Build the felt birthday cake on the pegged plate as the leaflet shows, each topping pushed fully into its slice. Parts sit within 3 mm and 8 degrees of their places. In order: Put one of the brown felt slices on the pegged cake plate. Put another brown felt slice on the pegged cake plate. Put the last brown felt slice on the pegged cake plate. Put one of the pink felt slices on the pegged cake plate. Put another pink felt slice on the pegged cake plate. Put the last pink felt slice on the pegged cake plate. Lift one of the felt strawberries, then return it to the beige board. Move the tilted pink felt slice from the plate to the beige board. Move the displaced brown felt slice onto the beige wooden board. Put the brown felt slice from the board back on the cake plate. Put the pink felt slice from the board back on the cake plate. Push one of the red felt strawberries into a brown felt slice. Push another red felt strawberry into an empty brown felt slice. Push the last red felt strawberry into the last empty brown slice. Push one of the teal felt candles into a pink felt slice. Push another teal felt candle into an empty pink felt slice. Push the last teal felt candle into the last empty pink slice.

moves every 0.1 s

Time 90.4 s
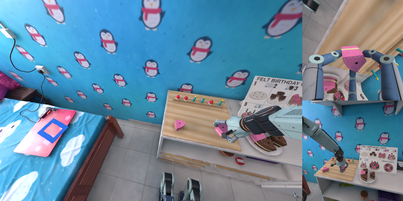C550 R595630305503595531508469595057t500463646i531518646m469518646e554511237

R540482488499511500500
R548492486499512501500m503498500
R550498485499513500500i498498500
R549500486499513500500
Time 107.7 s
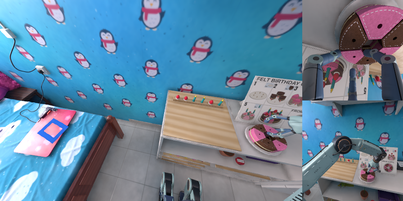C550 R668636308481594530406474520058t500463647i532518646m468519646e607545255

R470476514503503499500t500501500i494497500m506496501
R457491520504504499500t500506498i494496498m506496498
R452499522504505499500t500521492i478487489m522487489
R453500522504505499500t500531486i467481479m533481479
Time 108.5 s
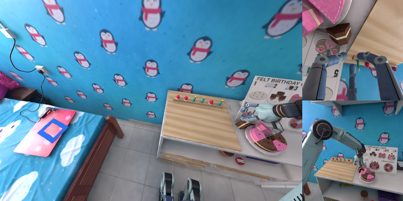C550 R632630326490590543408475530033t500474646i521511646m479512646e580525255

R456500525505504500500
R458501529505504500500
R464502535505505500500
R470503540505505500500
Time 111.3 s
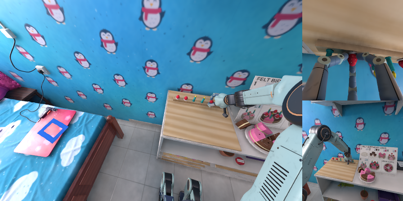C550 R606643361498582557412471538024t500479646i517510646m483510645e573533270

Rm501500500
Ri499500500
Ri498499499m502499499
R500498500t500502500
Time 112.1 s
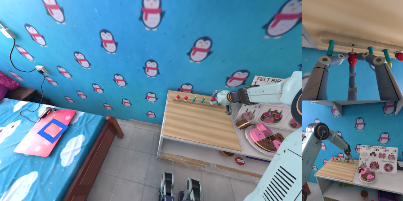C550 R606633360499582558412471539024t500479646i517510646m483510645e570528265

R516467479498507500500
R524481467498511501500
R528492461498513501500t500502499
R530498459498514500500t500503499i496498499m503498499
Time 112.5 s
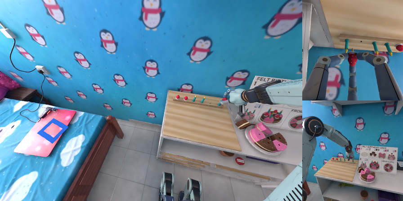C550 R615623347506583555419472552024t500479646i517509646m483510646e568521256

R531501459498514500500t500504499i495498499m504498499
R531501458499514500500
R531501459499514499500m504498498
R532501460499514499500
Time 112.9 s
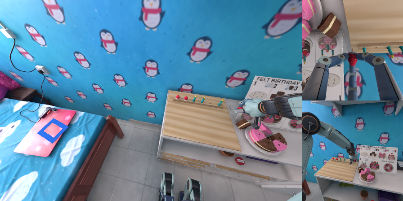C550 R629623329518584552432473568023t500480646i516509646m484509646e567518249

R534504463499514499500
R538506466500514499500
R540509471501513499500
R540510476501512499500t500502499i497498499m502499500
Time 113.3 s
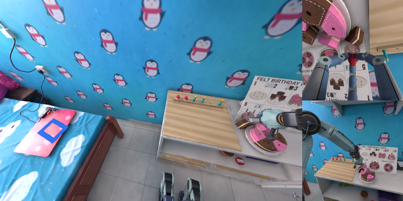C550 R645625314528583547447473580022t500480646i516509646m484509646e571518247

R533509483500510499500
R522506489500507499500
R511503495m502498499
hold
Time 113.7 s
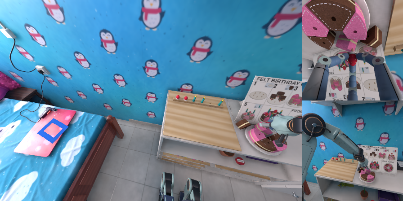C550 R656628308534583545455473585023t500480646i516509646m483509646e576520248

R500500500
hold
R500500500
hold
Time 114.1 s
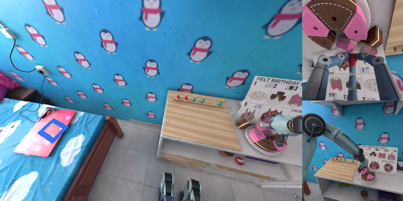C550 R656628308534583544455473585023t500480646i516509646m483509646e576520248

hold
hold
R500489500
R498478502
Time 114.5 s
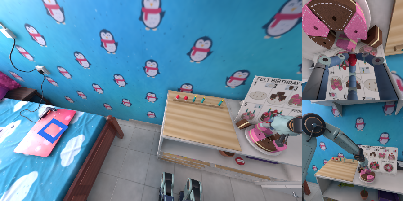C550 R656626308534583545455473585023t500480646i516509646m483509646e575519247

R489476510500497500500
R480481520499493501500
R473488529498489502500m503499499
R468496534499487502500
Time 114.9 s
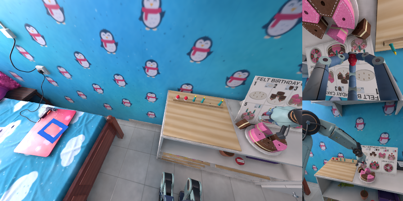C550 R648618316529584546447474581023t500480646i516509646m483509646e570517246

R465500536499486501500
R465500536499486501500
R466500535500487502500
R466501536501487502500
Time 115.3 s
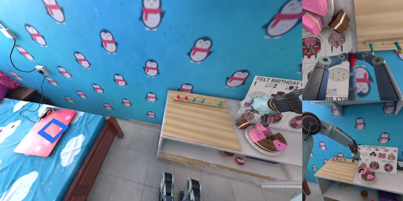C550 R633618332518585550433474569023t500480646i516509646m484509646e569518250

R466504536501486501500i497498498m503499498
R467509535501487501500
R468516533502487501500
R469521531502488501500t500503499m503498499
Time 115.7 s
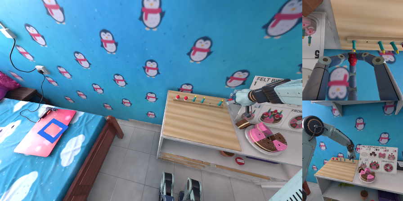C550 R618622347506584553421472554022t500480646i516509646m484509645e569522257

R472525530502489500500i496498498
R475527526502490500500
R481523520502492501500
R487516514502495501500
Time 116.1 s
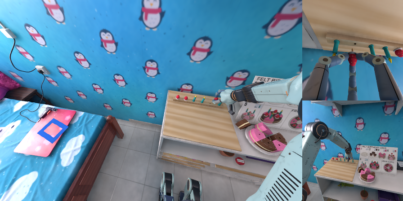C550 R607633359498583555414470541022t500480646i516509646m484509646e571528265

R493508507t500502499i497498499m503499499
Ri498499499m502499499
hold
hold
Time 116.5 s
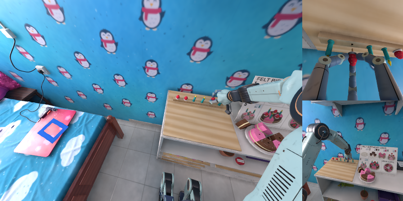C550 R605635361497583556413470539022t500480646i516509646m484509646e571530267

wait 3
R500501500
R500503499500499500500
R501505499499499499500
R501506500
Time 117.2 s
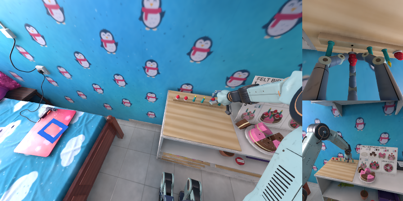C550 R606636361497583556413470539022t500480646i516509646m484509646e571530267

R500505500
R500505500
R500505500
R500505500
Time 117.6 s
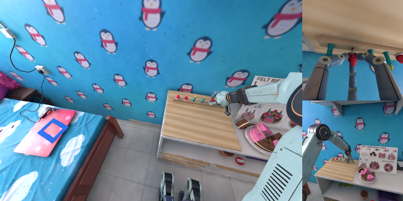C550 R606638361497583556413471539023t500480646i516509646m484509646e572531269

R500505500
R500505500
R500505500
R500505500
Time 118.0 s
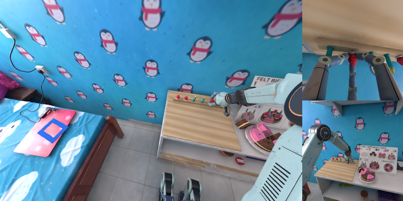C550 R606641361497583556413471539023t500480646i516509646m484509646e572532269

R500505500
R500506499
R500504500
hold
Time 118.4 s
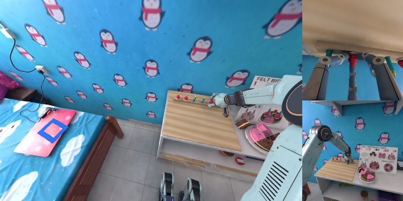C550 R606643361497583556413471539023t500480646i516509646m484510646e573533270

hold
hold
Rt500501500i499500500m501500500
Rt500499500i501501500m499501500
Rt500496500i503502500m497502500
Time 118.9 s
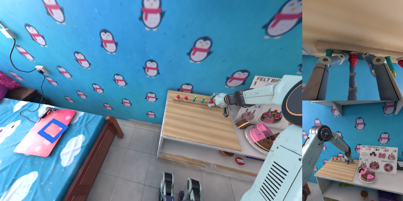C550 R606643361497583556413471539024t500480646i517510646m483510646e573533270

Rt500496500i503502500m497502500
hold
Rt500498500i503501500m497501500
hold
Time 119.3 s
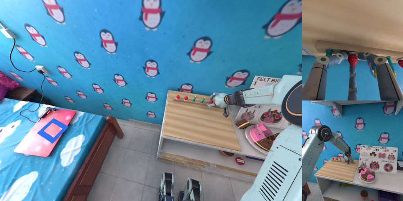C550 R606643361497583556413471539032t500476646i520512646m480512646e573533270

hold
Rt500499501m499500501
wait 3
R500488499
R501476497499499500500t500494500i505503501m495503500
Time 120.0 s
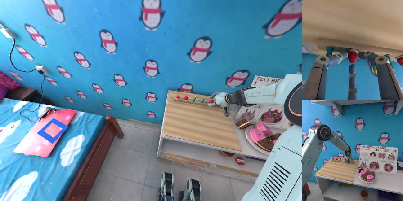C550 R606639360497583555413471539035t500474647i522512646m478512647e572532269

R505472483495496498500t500483500i515509501m485509500
R511474469492493496500
R517479459489490495500
R521486455488488494500
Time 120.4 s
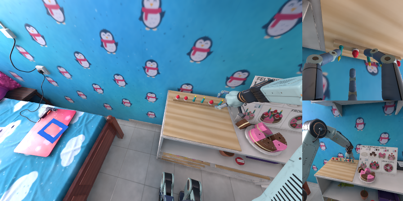C550 R611629346496590544407481531067t500458647i536520647m464521647e570525261

R525491455487487494500
R528495458486487495500
R531497461486487496500
R534500462486486496500
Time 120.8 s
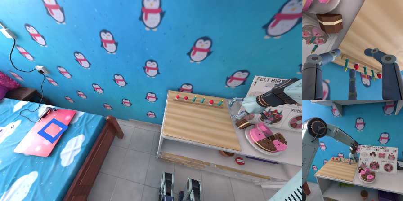C550 R623627327495597526401491515069t500458647i536521647m463521647e573523257

R535501464486486497500
R537501467486486498500
R542500473486486498500
R546501478486486499500
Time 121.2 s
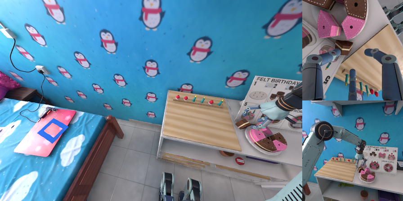C550 R640627313495600504400495495069t500458647i536521647m463521647e581528258

R550501486487486500500
R549501493489488500500
R540501497491491500500
R528501498494494500500
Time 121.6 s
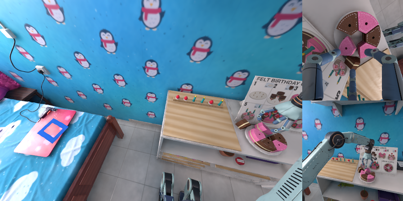C550 R659627309494599488402492479069t500458647i536521647m463521647e595542264

R514500499497496500500
R504500500
hold
hold
hold
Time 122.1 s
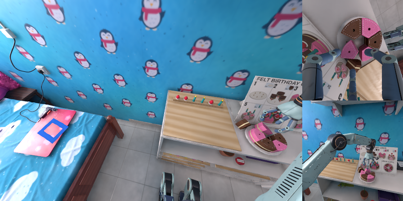C550 R662627309494599487403491477069t500458647i536521647m463521647e598546265

R500509501500501499500
R500518502500501498500
R500523502
R500523501
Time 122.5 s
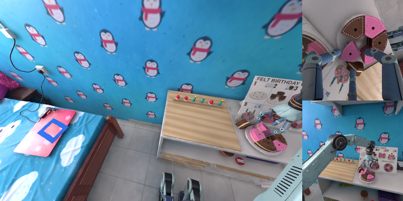C550 R662632310496599487403493478069t500458647i536521647m463521647e599547266

R500520500
R500516499t500505500i496498500m504498500
R500513500t500504499i495497499m505497499
R500510500t500504500i497498500m504498500
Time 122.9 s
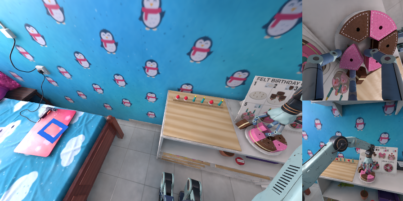C550 R662641310496599486403493478063t500461647i534520647m466520647e600549267

R500505500t500504499i496497499m504498499
Rt500501500i499500500m500500501
R500500500i500501500m499500500
Rt500510500i496498500m509495500
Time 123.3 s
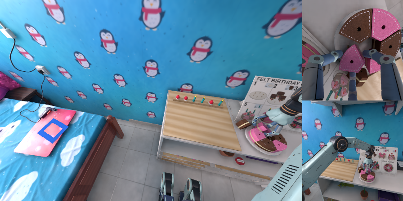C550 R662643310496599487403493478058t500464646i531519647m468519647e600550268

hold
Rt500501500i497498500m502499500
Rt500500499i494496498m503498498
Rt500501499
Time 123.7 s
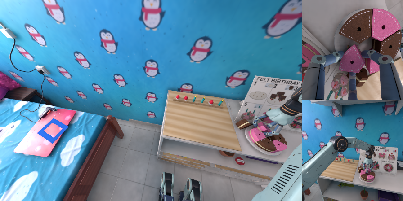C550 R662643310496599487403493478048t500468646i528516646m473515646e600550268

Rt500504499i494496499m505497499
hold
hold
hold
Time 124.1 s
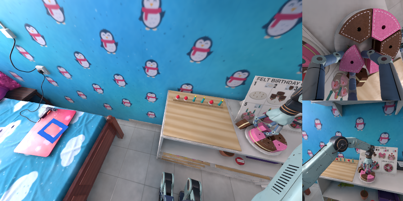C550 R662643310496599487403493478047t500469646i528516647m473515647e600550268

R500488500
R498475500500500499500
R488467500501498497500
R474467501503495495500
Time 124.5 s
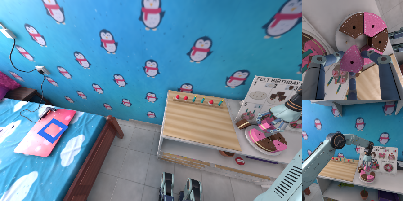C550 R658632310499599488403496476046t500469646i527516647m473515647e596544266

R460477503504492492500
R451490503504489490500
R447498503504488489500
R446502503504489489500
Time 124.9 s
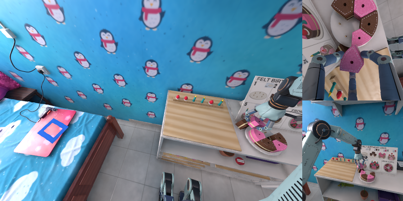C550 R638628312517599496409514461046t500469646i527515647m473515647e577527259

R447507503503489489500
R449512503503489490500
R452518503502490490500
R456522503502491491500
